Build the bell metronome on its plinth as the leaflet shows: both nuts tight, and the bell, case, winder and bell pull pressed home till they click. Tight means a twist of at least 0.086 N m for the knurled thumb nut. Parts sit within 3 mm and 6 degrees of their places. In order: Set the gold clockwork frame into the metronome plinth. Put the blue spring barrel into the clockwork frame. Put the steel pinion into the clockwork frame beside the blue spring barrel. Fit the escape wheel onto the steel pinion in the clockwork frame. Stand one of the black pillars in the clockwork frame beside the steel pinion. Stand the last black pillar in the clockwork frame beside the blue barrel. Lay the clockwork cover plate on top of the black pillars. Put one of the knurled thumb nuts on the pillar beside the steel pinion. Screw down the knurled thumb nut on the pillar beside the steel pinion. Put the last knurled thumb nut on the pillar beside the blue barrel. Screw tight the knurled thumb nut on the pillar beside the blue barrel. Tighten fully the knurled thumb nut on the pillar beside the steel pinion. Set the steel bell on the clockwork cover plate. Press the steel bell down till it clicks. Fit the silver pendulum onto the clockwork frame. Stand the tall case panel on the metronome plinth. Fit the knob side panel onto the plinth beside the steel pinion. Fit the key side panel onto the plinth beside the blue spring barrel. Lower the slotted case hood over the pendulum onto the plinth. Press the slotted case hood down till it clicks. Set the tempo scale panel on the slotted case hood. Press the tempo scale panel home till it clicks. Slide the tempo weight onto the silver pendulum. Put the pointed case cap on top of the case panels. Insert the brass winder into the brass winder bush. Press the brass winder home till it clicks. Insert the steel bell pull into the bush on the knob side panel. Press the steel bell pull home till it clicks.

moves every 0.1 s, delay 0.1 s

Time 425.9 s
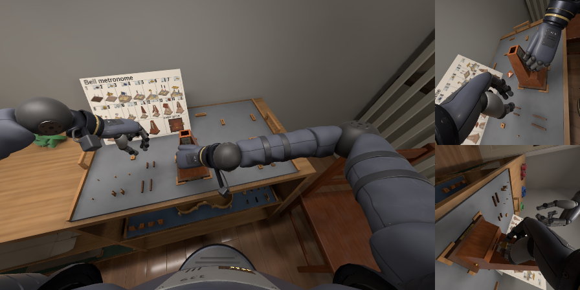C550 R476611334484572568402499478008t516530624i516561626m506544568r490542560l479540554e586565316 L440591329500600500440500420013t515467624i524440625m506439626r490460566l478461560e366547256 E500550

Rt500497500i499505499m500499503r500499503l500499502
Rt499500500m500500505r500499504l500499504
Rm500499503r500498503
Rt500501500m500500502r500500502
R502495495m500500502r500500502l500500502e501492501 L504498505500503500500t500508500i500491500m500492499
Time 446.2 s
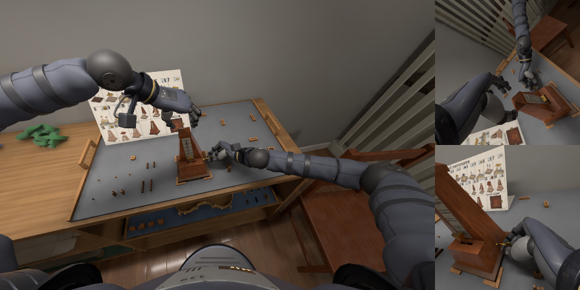C550 R494629348424564489482496598000t515538624i516556626m507544567r490542560l478540555e607583298 L475576343495596527403501478048t515485625i524422626m506422625r490460566l478461560e383539292 E500550

R499500501
R499500500
hold
hold
hold
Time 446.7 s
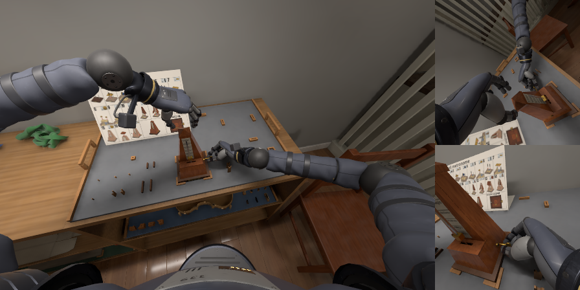C550 R494629348424564489482496598000t515537625i516555626m507543567r490542560l478540555e607583298 L475576343495596527403501478048t515485625i524422626m506422625r490460566l478461560e383539292 E500550

R498500499
R496500499
R496500499
R497500499
R497499499
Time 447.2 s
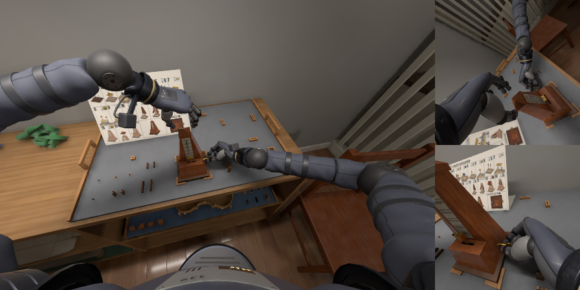C550 R493629347424564489482496598000t515537625i516555626m507543567r490542560l478540555e606583298 L475576343495596527403501478048t515485625i524422626m506422625r490460566l478461560e383539292 E500550

hold
Rt501507498
Ri501494498r500500499l501500499
Rt502509497i501492497m500501498r500500498
R502500500t503509497i502491497r500501497l501501498
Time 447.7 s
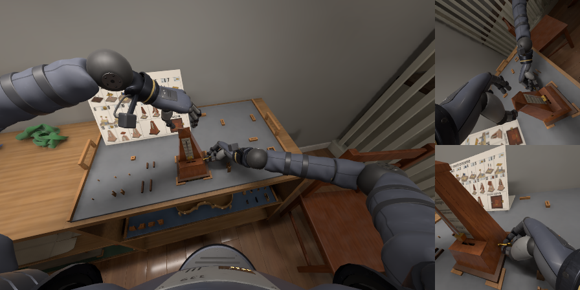C550 R492629347424564489482496598000t514538624i516555625m507544567r490542559l479540554e606584298 L475576343495596527403501478048t515485625i524422626m506422625r490460566l478461560e383539292 E500550

R505500501m500500497l500501498
Rt502508498i501492498m500500498r500501498
Rt500505499i500495499m500500499
Rt500504499m500500502r500499501l500500501
Rr500499502l501499502
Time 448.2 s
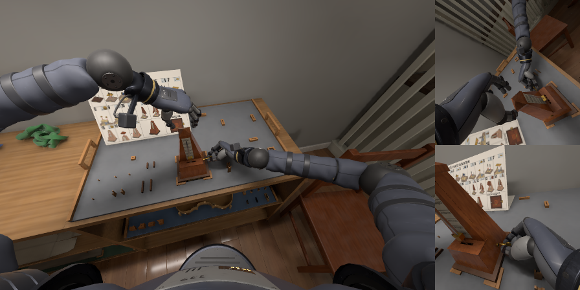C550 R494629348424564489482496598000t515538625i516556626m507544564r490543557l478541552e607583297 L475576343495596527403501478048t515485625i524422626m506422625r490460566l478461560e383539292 E500550

Rm500500503r500499503
hold
hold
hold
R499500498502502499500
R499500498504504499500
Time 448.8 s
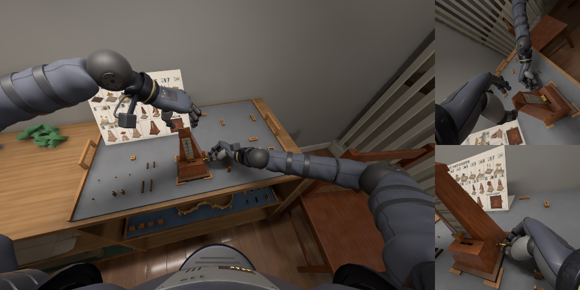C550 R494629348424564489482495598000t515537625i516556626m507544567r490541560l479540554e607583297 L475576343495596527403501478048t515485625i524422626m506422625r490460566l478461560e383539292 E500550

R500500499504503499500
hold
hold
hold
R498500499
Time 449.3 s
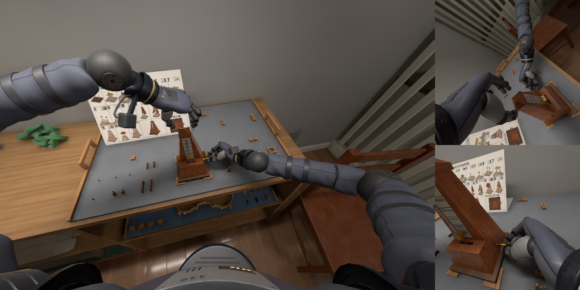C550 R494629347425566495486491599000t515537625i516556626m507544567r490541560l479540554e606587295 L475576343495596527403501478048t515485625i524422626m506422625r490460566l478461560e383539292 E500550

R496500498
R496499499
R496499499
hold
Rt502506498i501495498l500500501
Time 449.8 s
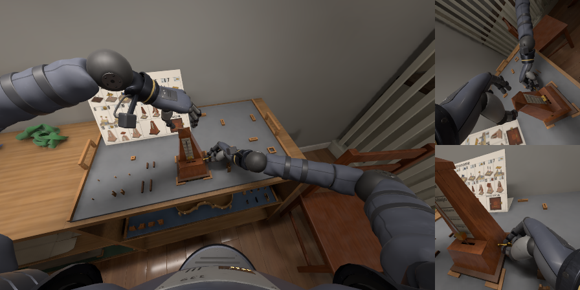C550 R492629347425566495486491599000t514538625i516556626m507544567r490541560l479540554e605588295 L475576343495596527403501478048t515485625i524422626m506422625r490460566l478461560e383539292 E500550

Ri501494498
Rt503507498i501493498m500500499r500500499l500501500
R499500500t503508497i501492497m500500498l500501498
R502500500t503509497i502491496m500500497r500501497
R505500501l500501498
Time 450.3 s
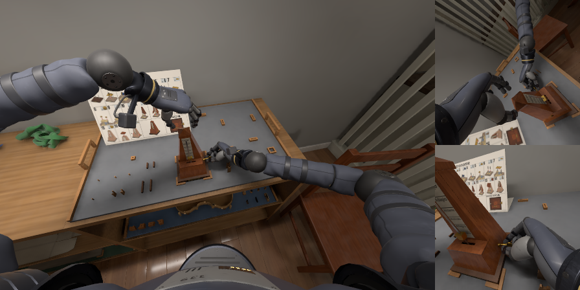C550 R492629347425566495486491599000t514538624i516555626m507544566r490542559l478541554e605588295 L475576343495596527403501478048t515485625i524422626m506422625r490460566l478461560e383539292 E500550

R505500501t502508498i501493498m500500498
R502500500t501505499i500495499
Ri500496499m500500501r500500501l501499501
Rt501504499i501495498m500500503r500499502l501499502
hold
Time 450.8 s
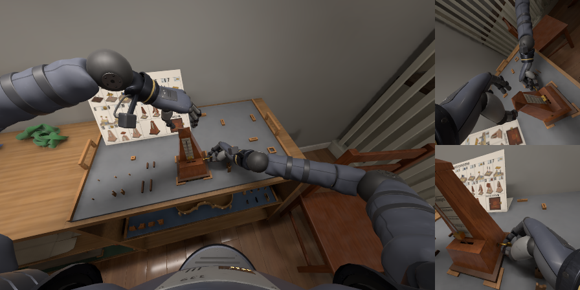C550 R494629347425566495485491599000t515538624i516556626m507544565r490542558l478541553e606587295 L475576343495596527403501478048t515485625i524422626m506422625r490460566l478461560e383539292 E500550

hold
R499499499
R498499499
R498499499
hold
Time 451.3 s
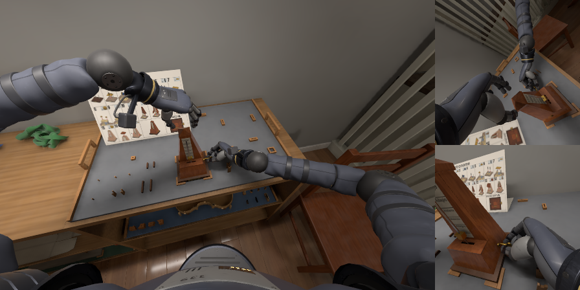C550 R493629347425566495485491599000t515538624i516556625m507544567r490541559l479541554e606587295 L475576343495596527403501478048t515485625i524422626m506422625r490460566l478461560e383539292 E500550

R498500499e499498502
R496500499
hold
Rm499499501r500500501l500499501
Rt502506498i501494498
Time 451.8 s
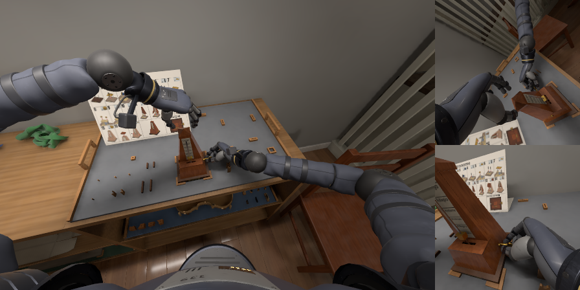C550 R492629347425566495486491599000t515538624i516556625m507544567r490541559l479541554e605587295 L475576343495596527403501478048t515485625i524422626m506422625r490460566l478461560e383539292 E500550

Ri501493498
Rt502508498i501492498m500501499r500500499l500501499
R502500500t502509497i501491497m500501498r500501498l501501498
R505500500m500500497r500501497
Rt501508498i501492498m500500497l500501498
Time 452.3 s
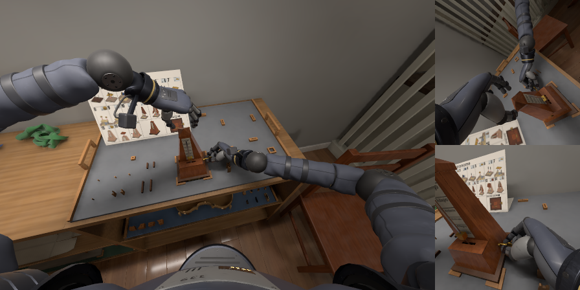C550 R493629347425566495485491599000t515538624i516555626m506544566r490542559l479541553e606587295 L475576343495596527403501478048t515485625i524422626m506422625r490460566l478461560e383539292 E500550

Rt501505499i501495499m500500499
R501500501i501496499m500500501r500500501l500500501
Ri501495498m500500502
R500500500m500500502r500499502l501499502
R498502500498501497500
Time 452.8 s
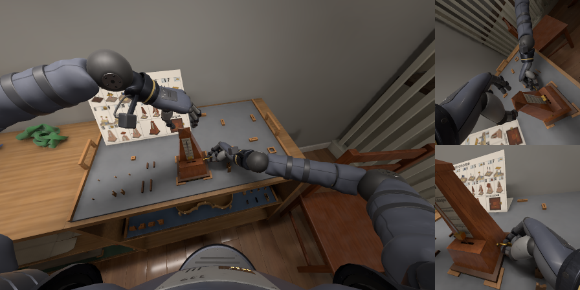C550 R494629347425566495485491599000t515538625i516556626m506544566r490542559l479541553e607587295 L475576343495596527403501478048t515485625i524422626m506422625r490460566l478461560e383539292 E500550

R497504500497502495500
R498503500498502496500
hold
hold
hold
hold
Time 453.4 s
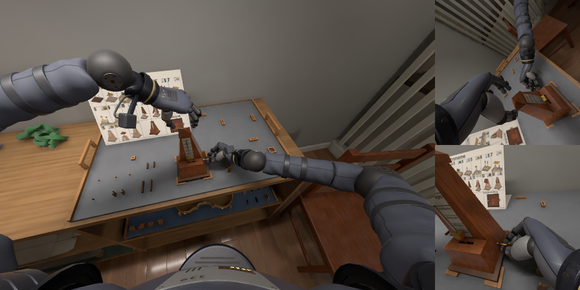C550 R493630347428569494488495599000t515538625i516556626m506544567r490541559l479540554e605586297 L475576343495596527403501478048t515485625i524422626m506422625r490460566l478461560e383539292 E500550

R499500499
R497500499
R497500499
R497500499
hold
hold
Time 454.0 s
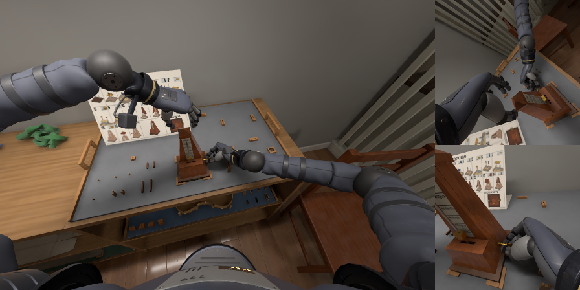C550 R492630347428569494487495599000t515538625i516556626m506544567r490541559l479540554e604586297 L475576343495596527403501478048t515485625i524422626m506422625r490460566l478461560e383539292 E500550

hold
R498499499
R495499499
hold
R497501499
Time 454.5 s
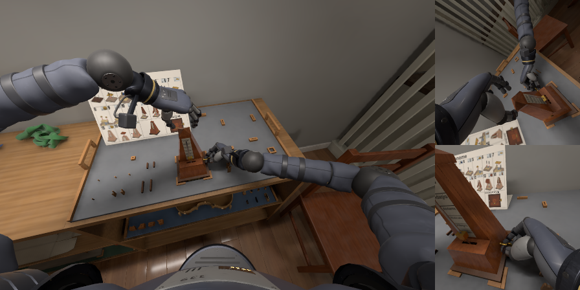C550 R491630346428569495488495599000t514538625i516556626m506544567r490541559l479540554e604587297 L475576343495596527403501478048t515485625i524422626m506422625r490460566l478461560e383539292 E500550

hold
Rt503507498i501493498
Rt502505498i501495498
Rt500502499i500498499
Rt500499500i500501500
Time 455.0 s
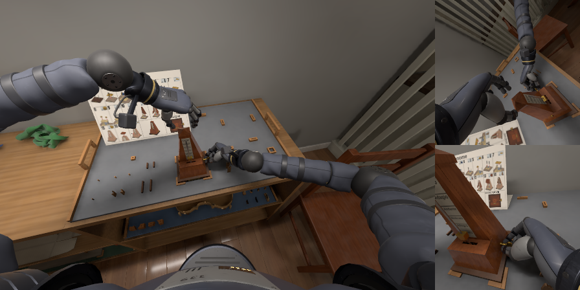C550 R491630346428569495488495599000t514538624i516556626m506544567r490541559l479540554e603587298 L475576343495596527403501478048t515485625i524422626m506422625r490460566l478461560e383539292 E500550

Rt500498500i500502500
Rt501496500i500503500
Rt500494501i499504500
Rt501491501i499506500m500499503r500500502l500500502
Rt502491501m500499505r500499505l500498503
